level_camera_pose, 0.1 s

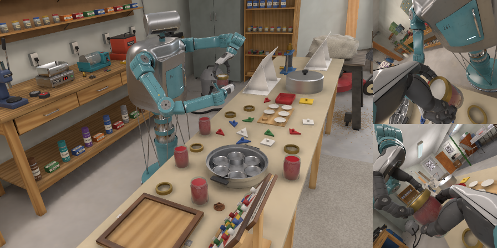R 175 597 1723, -24 8 97, 97 0 25, 63, tips 15 7 125, 24 85 125, 6 85 125. L 171 539 1730, 1 100 -1, 91 -1 42, 65, tips 15 -7 125, 24 -86 125, 7 -88 125. Base. Camera 818, -4 44 90, 100 8 0
R544649681476508597597500525063t500500500i500500500m500500500 L543635682501600499591499542065t500500500i500500500m500500500 B500500500

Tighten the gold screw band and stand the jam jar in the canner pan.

R544649681468508594595500532048t502534494i499482498m500482496 L543635683502600500600498496050t501465494i498519498m500517497
